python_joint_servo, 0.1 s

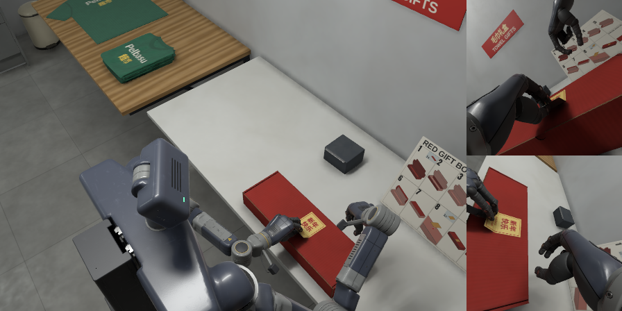R joints 32 60 -46 71 69 -86 -41, 583 -159 169, 0 0 -100, 46 89 0, 26, tips 15 27 125, 24 67 125, 6 68 125, -10 40 66, -21 39 60. L joints 25 24 -102 99 -57 -81 86, 463 -23 97, 71 1 -71, -71 -3 -70, 0, tips 14 -41 123, 23 -51 125, 6 -52 124, -10 -43 56, -22 -42 51. Torso joints 581. Base. Camera -102 -600 1382, 34 58 -74, 81 -58 -7
right.servo_j([0.558, 1.051, -0.808, 1.247, 1.204, -1.508, -0.713])
right.gripper.move(0.026)
right.move_thumb(0.015, 0.027, 0.125)
right.move_index(0.024, 0.067, 0.125)
right.move_middle(0.006, 0.068, 0.125)
right.move_ring(-0.010, 0.040, 0.066)
right.move_little(-0.021, 0.039, 0.060)
left.servo_j([0.442, 0.426, -1.780, 1.725, -1.003, -1.417, 1.505])
left.gripper.move(0.000)
left.move_thumb(0.014, -0.041, 0.123)
left.move_index(0.023, -0.051, 0.125)
left.move_middle(0.006, -0.052, 0.124)
left.move_ring(-0.010, -0.043, 0.056)
left.move_little(-0.022, -0.042, 0.051)
torso.move(0.581)
base.move(0.000, 0.000, 0.000)

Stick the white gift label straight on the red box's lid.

right.servo_j([0.525, 1.035, -0.818, 1.257, 1.201, -1.501, -0.717])
right.move_thumb(0.015, 0.026, 0.125)
right.move_index(0.024, 0.068, 0.126)
right.move_ring(-0.010, 0.040, 0.065)
left.servo_j([0.444, 0.427, -1.780, 1.723, -1.001, -1.414, 1.506])
left.move_thumb(0.015, -0.052, 0.119)
left.move_index(0.022, -0.044, 0.122)
left.move_middle(0.006, -0.047, 0.122)
